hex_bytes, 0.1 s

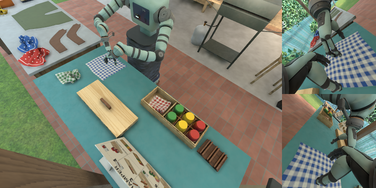R -212 764 891, 0 100 0, 32 0 -95, 63, tips 13 1 105, 18 77 106, 3 77 106. L -189 765 800, 0 100 0, 95 0 -30, 63, tips 12 -1 105, 18 -77 106, 3 -77 105. Base. Camera 1646, 6 83 55, 100 -7 0

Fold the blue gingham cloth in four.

7917A78287FF7E98D436F80080080080080080080080080080080783A7FD80573635B800800800800800800800800800800800800
